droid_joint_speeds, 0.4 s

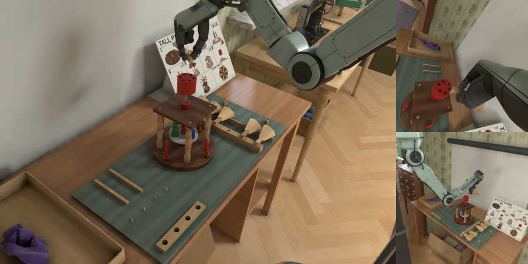R joints 9 28 95 37 -103 -52, 657 45 349, 1 4 -100, 52 85 4, 0, tips 20 43 148, 22 69 150, 8 53 76, -13 51 67. Torso joints 828. Base. Camera 30 777 821, 48 -62 -62, -75 -66 8

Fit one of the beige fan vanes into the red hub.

[-0.06, 0.02, -0.13, 0.03, 0.04, -0.15, 1.00, 0.000, 0.000, 0.000, 0.000, 0.000, 0.000, 0.000, 0.000, 0.000, 0.000, 0.000, 0.000, 0.000, 0.000, 0.000, 0.000]
